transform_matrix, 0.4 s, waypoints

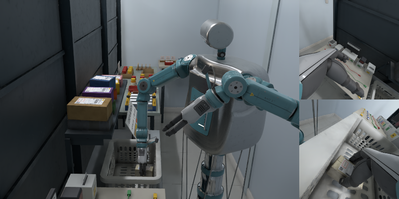R 304 -239 768, -13 -4 -99, 52 85 -10, 47, tips 15 13 124, 21 75 126, 4 76 125. L 424 331 1359, 13 -77 -62, -84 -42 34, 96, tips 15 12 123, 21 -106 124, 4 -106 125. Base. Camera 852 1099 1751, -37 -86 -35, -92 38 2
right matrix: -0.843 0.521 -0.133 0.304 0.530 0.847 -0.037 -0.239 0.093 -0.101 -0.990 0.768; gripper: 0.047; thumb: 0.015 0.013 0.124; index: 0.021 0.075 0.126; middle: 0.004 0.076 0.125
left matrix: 0.521 -0.844 0.128 0.424 -0.484 -0.416 -0.770 0.331 0.703 0.339 -0.625 1.359; gripper: 0.096; thumb: 0.015 0.012 0.123; index: 0.021 -0.106 0.124; middle: 0.004 -0.106 0.125
base: 0.000 0.000 0.000

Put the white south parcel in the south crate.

right matrix: -0.874 0.468 -0.131 0.306 0.477 0.878 -0.045 -0.228 0.094 -0.101 -0.990 0.768; gripper: 0.032; thumb: 0.016 0.025 0.123; index: 0.021 0.066 0.124; middle: 0.004 0.072 0.125
